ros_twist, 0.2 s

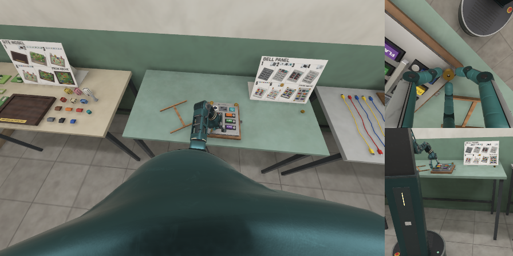R 489 -171 915, -1 1 -100, 1 100 1, 31, tips 0 -24 152, 21 12 152, -21 12 152. Base. Head -7 62. Camera 94 -7 1706, 47 -5 -88, -12 -99 0

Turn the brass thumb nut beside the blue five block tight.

twist: {linear: {x: 0.003, y: 0.003, z: -0.024}, angular: {x: -0.02, y: -0.01, z: 2.08}}
gripper: {position: 0.032}
thumb: {thumb_x: 0.000, thumb_y: 0.000, thumb_z: 0.000}
index: {index_x: 0.000, index_y: 0.000, index_z: 0.000}
middle: {middle_x: 0.000, middle_y: 0.000, middle_z: 0.000}
cmd_vel: {linear: {x: 0.000, y: 0.000}, angular: {z: 0.00}}
head: {pan: 0.00, tilt: 0.00}
